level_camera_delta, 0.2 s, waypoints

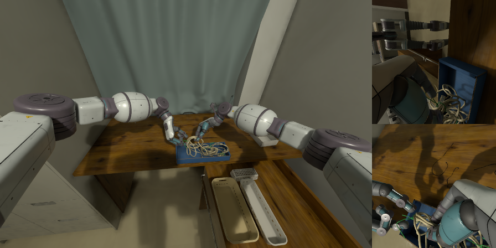R 71 533 584, -52 52 -68, -37 58 73, 0, tips 22 46 154, 27 64 155, 9 56 79. L -9 524 567, 79 61 8, 16 -34 93, 16, tips 21 -33 153, 23 -84 155, 9 -54 92. Base. Head 0 36. Camera 750, 0 58 81, 100 0 0

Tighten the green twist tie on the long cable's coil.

R500500500t501516494i502485494m500500500 L500500500500500500498t500499500i500501500m500500501 B500500500
